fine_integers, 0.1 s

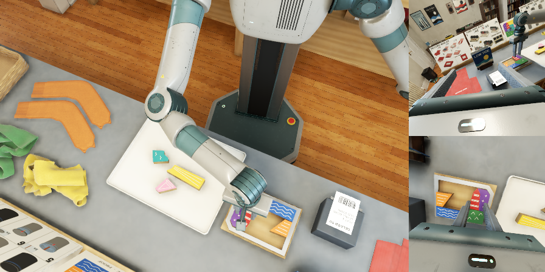R 660 56 76, 1 5 -100, -13 -99 -5, 39. L 453 484 341, 88 -35 -33, -42 -89 -19, 128. Base. Camera 905 39 1115, -40 -16 -90, -27 96 -4
65975,5586,7591,-30873,2007,-165,3897,45307,48436,34127,23807,-7018,17532,12800,0,0,0

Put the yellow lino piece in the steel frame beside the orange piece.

65154,3104,8957,-29144,-115,-601,5497,45328,48369,34148,23813,-7032,17544,12800,0,0,0
